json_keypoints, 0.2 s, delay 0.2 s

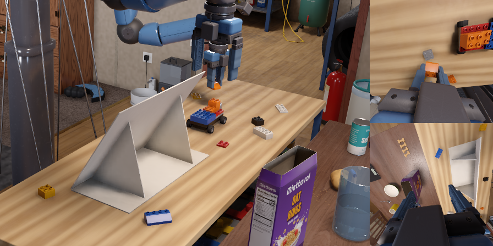R 724 -339 1256, 1 0 -100, -99 12 -1, 86. L 423 352 959, 0 0 -100, -33 -94 0, 31. Base. Camera 1262 -1551 1687, -41 82 -39, 88 47 7
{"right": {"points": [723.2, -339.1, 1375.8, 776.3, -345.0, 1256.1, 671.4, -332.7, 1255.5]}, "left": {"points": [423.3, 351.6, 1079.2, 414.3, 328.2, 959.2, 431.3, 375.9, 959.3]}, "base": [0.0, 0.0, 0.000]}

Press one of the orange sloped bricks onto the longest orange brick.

{"right": {"points": [723.1, -339.2, 1375.8, 776.2, -345.1, 1256.1, 671.3, -332.8, 1255.5]}, "left": {"points": [444.8, 293.6, 1095.3, 437.4, 287.0, 975.3, 452.8, 299.7, 975.3]}, "base": [-0.1, -0.1, 0.000]}
